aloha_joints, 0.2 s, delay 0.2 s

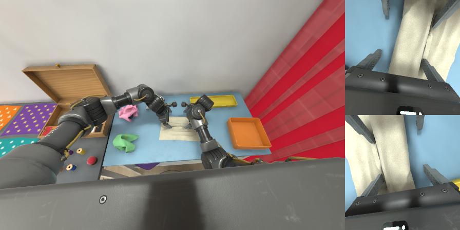R joints 18 -7 -14 94 60 -109 -128, 509 -129 24, 12 37 -92, 99 -8 10, 108. L joints 62 10 -83 77 -62 -20 49, 519 -24 24, 7 -37 -93, -99 8 -11, 108. Torso joints 766. Base. Head -5 57. Camera 120 -6 688, 54 -5 -84, -9 -100 0
[1.074, 0.173, -1.453, 1.342, -1.076, -0.344, 0.854, 0.98, 0.309, -0.124, -0.238, 1.636, 1.044, -1.902, -2.239, 0.98, 0.766, 0.000, 0.000, 0.000, -0.086, 0.995]

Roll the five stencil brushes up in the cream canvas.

[1.103, 0.112, -1.450, 1.152, -1.116, -0.212, 0.795, 0.98, 0.388, -0.141, -0.192, 1.493, 1.020, -1.932, -2.229, 0.98, 0.766, 0.000, 0.000, 0.000, -0.083, 0.996]
